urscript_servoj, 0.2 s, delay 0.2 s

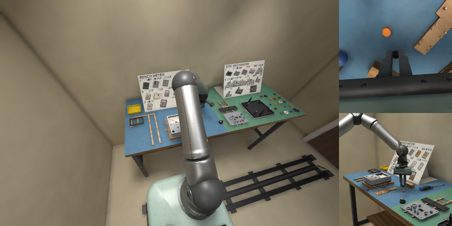R joints -1 53 -39 92 41 49 86, 553 -244 35, 0 -1 -100, -64 77 0, 11. Torso joints 518. Base. Head -14 48. Camera 9 131 727, 64 -16 -75, -24 -97 0
servoj([-0.0167, 0.9325, -0.6797, 1.6121, 0.7219, 0.8603, 1.5004])
rq_move(229)
set_torso([0.518])
set_base([0.000, 0.000, 0.0000])
set_head([-0.2451, 0.8454])

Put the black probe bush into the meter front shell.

servoj([-0.1581, 0.7660, -0.7601, 1.7612, 0.6593, 0.8908, 1.5059])
rq_move(255)
set_torso([0.519])
set_base([0.000, 0.000, 0.0001])
